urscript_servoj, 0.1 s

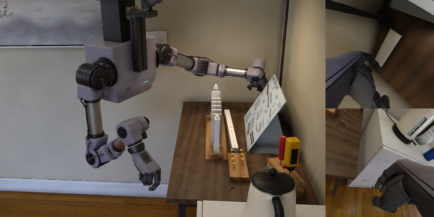R joints -3 3 139 0 -106 0, 370 -288 82, -12 -5 -99, 99 0 -12, 17, tips 15 31 124, 22 63 125, 5 63 126, -11 40 66, -27 37 59. L joints 4 66 71 33 -83 -4, 300 805 105, -67 32 -67, -73 -46 51, 36, tips 16 -12 113, 24 -81 115, 5 -44 74, -11 -40 66, -27 -38 59. Torso joints 448. Base. Camera 1134 -1163 853, -57 73 -37, 79 61 -3
servoj([-0.0532, 0.0575, 2.4202, 0.0055, -1.8454, 0.0048]) # right
rq_move(210) # right
set_thumb([0.015, 0.031, 0.124]) # right
set_index([0.022, 0.063, 0.125]) # right
set_middle([0.005, 0.063, 0.126]) # right
set_ring([-0.011, 0.040, 0.066]) # right
set_little([-0.027, 0.037, 0.059]) # right
servoj([0.0762, 1.1518, 1.2387, 0.5732, -1.4561, -0.0739]) # left
rq_move(160) # left
set_thumb([0.016, -0.012, 0.113]) # left
set_index([0.024, -0.081, 0.115]) # left
set_middle([0.005, -0.044, 0.074]) # left
set_ring([-0.011, -0.040, 0.066]) # left
set_little([-0.027, -0.038, 0.059]) # left
set_torso([0.448])
set_base([0.000, 0.000, 0.0000])

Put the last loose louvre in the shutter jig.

servoj([-0.0532, 0.0559, 2.4195, 0.0036, -1.8455, 0.0031]) # right
set_little([-0.027, 0.038, 0.059]) # right
servoj([0.0419, 1.1803, 1.1302, 0.7840, -1.1426, -0.0515]) # left
set_thumb([0.015, -0.012, 0.113]) # left
set_ring([-0.011, -0.041, 0.066]) # left
set_base([0.000, 0.000, 0.0001])
